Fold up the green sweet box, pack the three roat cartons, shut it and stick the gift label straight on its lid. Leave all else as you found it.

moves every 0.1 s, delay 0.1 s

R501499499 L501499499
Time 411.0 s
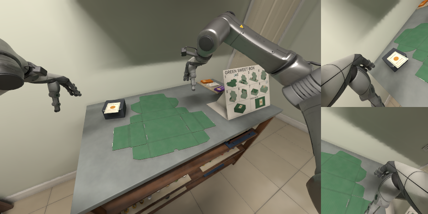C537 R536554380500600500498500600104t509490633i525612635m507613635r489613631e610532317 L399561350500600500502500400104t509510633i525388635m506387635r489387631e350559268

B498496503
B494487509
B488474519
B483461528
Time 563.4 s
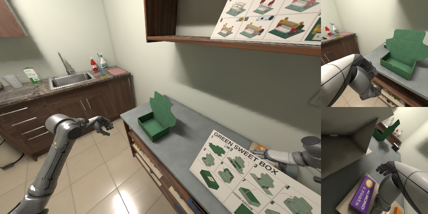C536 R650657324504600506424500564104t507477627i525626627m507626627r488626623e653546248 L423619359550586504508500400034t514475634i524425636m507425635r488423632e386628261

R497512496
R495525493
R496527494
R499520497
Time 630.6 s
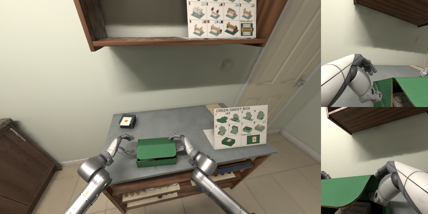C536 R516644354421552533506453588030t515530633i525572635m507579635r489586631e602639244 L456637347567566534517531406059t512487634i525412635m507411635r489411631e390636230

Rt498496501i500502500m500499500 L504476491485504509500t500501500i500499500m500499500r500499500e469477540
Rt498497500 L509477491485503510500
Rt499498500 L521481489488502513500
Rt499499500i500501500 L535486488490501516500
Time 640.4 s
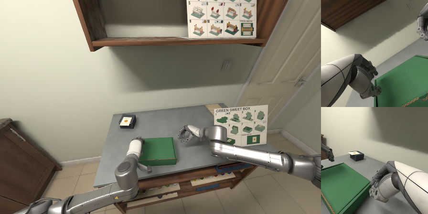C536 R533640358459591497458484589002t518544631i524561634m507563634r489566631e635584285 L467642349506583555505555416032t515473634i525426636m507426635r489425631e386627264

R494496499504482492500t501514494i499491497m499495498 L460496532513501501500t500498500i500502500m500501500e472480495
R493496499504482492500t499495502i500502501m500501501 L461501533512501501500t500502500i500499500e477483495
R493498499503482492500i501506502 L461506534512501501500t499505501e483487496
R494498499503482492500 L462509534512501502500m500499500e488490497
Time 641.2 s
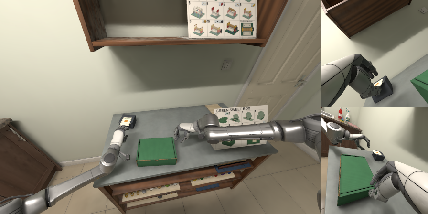C537 R529640358485599492415491552012t516536634i525565635m507564636r489565631e626556305 L434647381505559580499580441030t515473634i525426635m507426635r489426631e374617263

R493502498504482491500 L466510531510502501500e500490520
R493502498503482492500 L472508526509501501500e502490522
R493502498503482492500 L482505517506500501500
R494502497503482492500 L492501507
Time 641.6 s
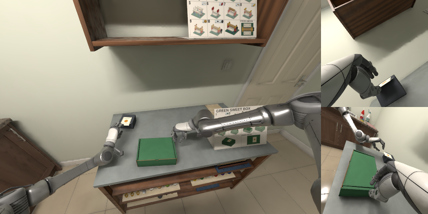C537 R527642357498600495404500529012t516536634i525565635m507564636r489565631e616545314 L424650391505550586497587450030t515473634i525426635m507426635r489426631e375614269

R494502496503484492500
R495501497503487494500
R497501498502491495500
hold
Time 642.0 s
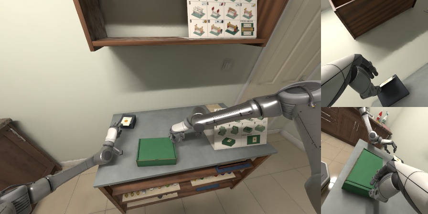C537 R526643357506600498401507513012t516536634i525565635m507564636r489565631e610542318 L424650391505550586497586450030t515473634i525426635m507426635r489426631e375614270

hold
hold
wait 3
R502500498 L502498500
hold
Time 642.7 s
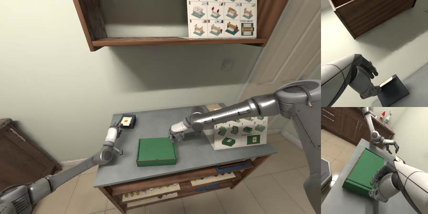C537 R526643357507600498401507513012t516536634i525565635m507564636r489565631e610542319 L424650391505550586497586450030t515473634i525426635m507426635r489426631e375614270

hold
hold
L501510513t500498500i500501500m500502500r500502500
L502520526t501495500i500505500m500505500r500505500
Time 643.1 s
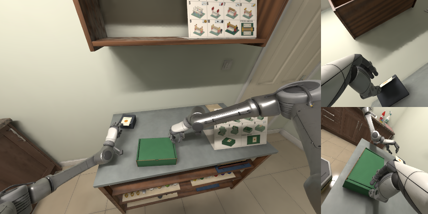C536 R526643357507600498401507513012t516536634i525565635m507564636r489565631e610542319 L425653395505550586497587450029t515472634i525427635m507427635r489427631e377614272

L503517531t501495500r500505500
L503508527500500500500t501495500i500505500m500505500r500505500
L502501521t501496500i500505500m500505500r500505500
R500499497 L501498515t500498500i500502500m500501500
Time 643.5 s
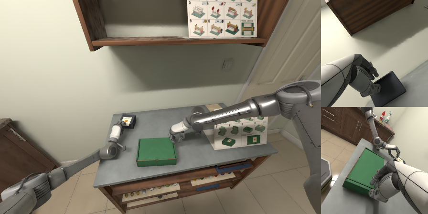C537 R526643357507600498401507513012t516536634i525565635m507564636r489565631e610542318 L425657404505550587497587450017t516466634i525433635m507433635r489433631e384614281

L501498507t500496499i500503499m500501499
Lt500499500i500501500m500501500
Lt500499500m500501500
Lt500496499i500502500m500501500r500504500
Lt500498500i500502500m500502500r500503500
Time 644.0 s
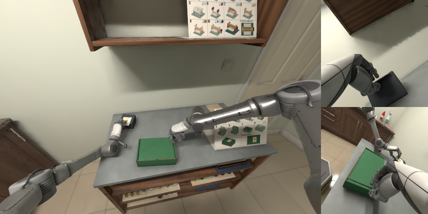C537 R526643357507600498401507513012t516536634i525565635m507564636r489565631e610542318 L426657407505550586497587450013t516464634i525435635m507434635r489435631e386614283

Lt500497500i500505500m500505500r500505500
Lt500498501r500505500
Lt500497500i500505500m500505500r500505500
Lt501496500i500505500m500505500r500504500
